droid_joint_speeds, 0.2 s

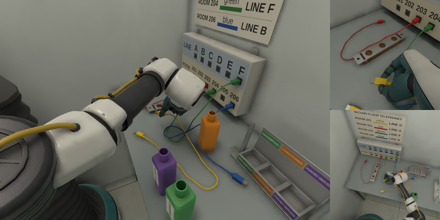R joints -3 62 99 89 -57 12, 426 -398 90, -12 55 -83, 99 2 -13, 3, tips 12 34 124, 16 58 125, 7 45 63, -10 41 57, -22 42 52. Torso joints 402. Base. Camera 54 -666 442, 65 46 -60, 56 -83 -2

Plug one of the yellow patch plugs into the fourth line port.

[0.15, -0.04, 0.28, -0.79, -0.27, 1.14, 1.00, 0.000, 0.000, 0.000, 0.000, 0.000, 0.000, 0.000, 0.000, 0.000, -0.005, 0.003, -0.004, -0.002, 0.006, -0.006, 0.000, 0.000, 0.000, 0.00]
